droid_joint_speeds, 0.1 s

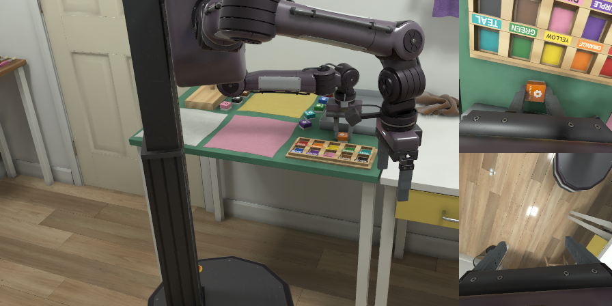R joints -10 111 -4 106 -70 16 110, 386 -479 265, 0 0 -100, 0 100 0, 110. L joints 4 0 -13 89 26 -93 56, 464 174 22, 0 0 -100, -93 36 0, 33. Torso joints 792. Base. Camera 32 -1375 862, 3 87 -49, 99 -7 -7

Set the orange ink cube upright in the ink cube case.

[-0.01, 0.00, 0.01, 0.00, 0.00, 0.00, 0.00, 0.00, 0.03, 0.01, -0.02, -0.03, 0.01, -0.01, 0.02, 0.73, 0.000, 0.000, 0.000, 0.00]
